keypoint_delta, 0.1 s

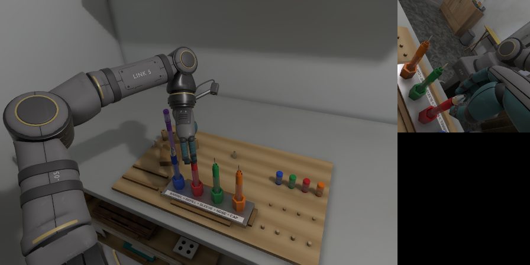R -52 397 453, 2 100 -4, -6 -4 -100, 18, tips 12 24 105, 20 55 106, 5 54 105. Base. Camera 1354, -5 59 81, 100 9 0

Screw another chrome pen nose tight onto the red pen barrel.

R499499495484500499517501515t500500500i500500500m500500500 B500500500
